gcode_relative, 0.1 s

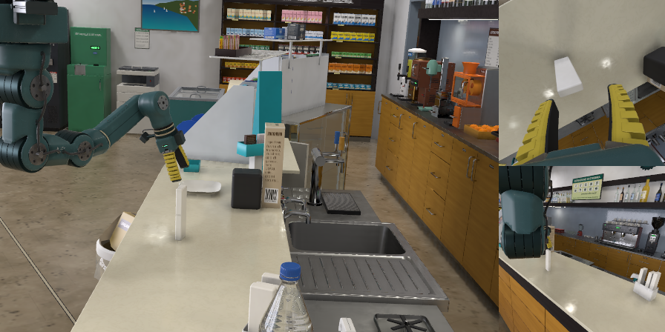R -161 480 209, 3 36 -93, -76 61 21, 76. Base. Camera 1478 -262 679, -83 50 -24, 51 86 5

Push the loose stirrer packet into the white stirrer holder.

G91 G1 X0.0 Y0.0 Z0.0 A0.0 B0.0 C0.0 S75.7
M100 (base) 6.8 -3.6 0.0
